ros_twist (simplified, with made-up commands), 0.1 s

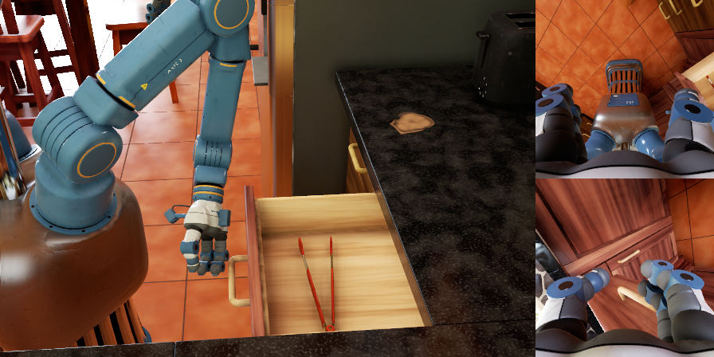R 124 -345 819, -65 -38 -65, 70 4 -72, 35, tips 0 -30 116, 15 28 117, -15 28 117. L 447 -24 1132, 0 0 -100, 0 -100 0, 115, tips 0 72 116, 15 -71 117, -15 -71 117. Camera -482 -955 1588, 66 49 -56, 59 -81 -1

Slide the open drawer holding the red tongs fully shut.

right_twist: {linear: {x: 0.035, y: -0.050, z: 0.003}, angular: {x: -0.07, y: -0.05, z: 0.13}}
right_gripper: {position: 0.035}
right_thumb: {thumb_x: 0.000, thumb_y: 0.000, thumb_z: 0.000}
right_index: {index_x: 0.000, index_y: 0.000, index_z: 0.000}
right_middle: {middle_x: 0.000, middle_y: 0.000, middle_z: 0.000}
left_twist: {linear: {x: 0.000, y: 0.000, z: 0.000}, angular: {x: 0.00, y: 0.00, z: 0.00}}
left_gripper: {position: 0.115}
left_thumb: {thumb_x: 0.000, thumb_y: 0.000, thumb_z: 0.000}
left_index: {index_x: 0.000, index_y: 0.000, index_z: 0.000}
left_middle: {middle_x: 0.000, middle_y: 0.000, middle_z: 0.000}
